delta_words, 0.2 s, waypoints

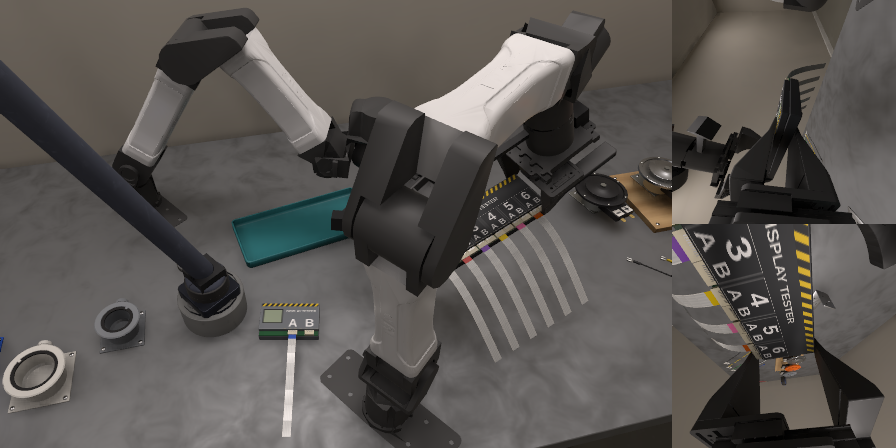R 271 489 539, 40 88 27, -48 -6 88, 70. L 145 526 495, 68 2 -73, 16 97 17, 19. Camera 675, 0 72 70, 100 0 0

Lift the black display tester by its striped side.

R up 2 tipaway 0 open 5 L down 8 tipleft 2 close 10
